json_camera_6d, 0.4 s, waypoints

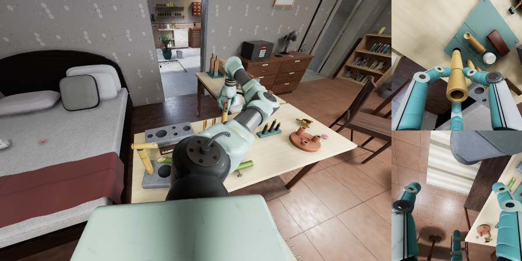R 357 173 89, 0 74 67, -7 -67 74, 142, tips 0 -82 147, 71 41 147, -71 41 147. L 184 -135 795, 1 74 67, -4 67 -74, 25, tips 0 21 145, 17 -10 145, -17 -11 145. Base. Head 86 42. Camera 641, 0 -74 -67
{"right": {"position": [0.357, 0.173, 0.089], "rotation": [-0.998, 0.047, -0.052, -0.070, -0.669, 0.740], "gripper": 0.142, "thumb": [0.000, -0.082, 0.147], "index": [0.071, 0.041, 0.147], "middle": [-0.071, 0.041, 0.147]}, "left": {"position": [0.184, -0.135, 0.795], "rotation": [0.999, 0.023, -0.034, -0.040, 0.671, -0.740], "gripper": 0.025, "thumb": [0.000, 0.021, 0.145], "index": [0.017, -0.010, 0.145], "middle": [-0.017, -0.011, 0.145]}, "base": [0.000, 0.000, 0.000], "head": [1.498, 0.734]}

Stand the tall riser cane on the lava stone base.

{"right": {"position": [0.356, 0.173, 0.089], "rotation": [-0.998, 0.048, -0.051, -0.070, -0.670, 0.739], "gripper": 0.142, "thumb": [0.000, -0.082, 0.147], "index": [0.071, 0.041, 0.147], "middle": [-0.071, 0.041, 0.147]}, "left": {"position": [0.040, -0.200, 0.814], "rotation": [0.999, 0.025, -0.032, -0.040, 0.671, -0.741], "gripper": 0.010, "thumb": [0.000, 0.000, 0.135], "index": [-0.010, 0.004, 0.128], "middle": [0.009, 0.005, 0.128]}, "base": [0.000, 0.000, 0.000], "head": [1.497, 0.734]}
